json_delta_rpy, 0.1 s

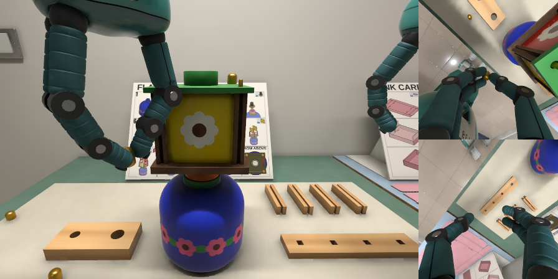R 422 -247 233, -1 0 -100, 69 72 -1, 50, tips 0 -34 146, 12 32 147, -12 33 147. L 364 70 227, -1 0 -100, 68 -73 0, 3, tips 0 10 145, 12 -11 146, -12 -10 147. Base. Head 0 17. Camera 199 0 281, 96 0 -30, 0 -100 0

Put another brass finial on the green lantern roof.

{"right": {"grip": 0.39}, "left": {"position": {"x": 13.9, "y": -3.1, "z": 22.8}, "rotation": {"roll": -0.2, "pitch": -0.3, "yaw": 0.5}, "grip": 0.00}}
